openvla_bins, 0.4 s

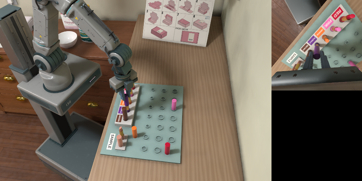R -44 24 1060, 5 69 72, 78 -48 41, 20. Camera 912, -6 -69 -72

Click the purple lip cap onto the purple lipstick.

129 137 137 128 128 128 0
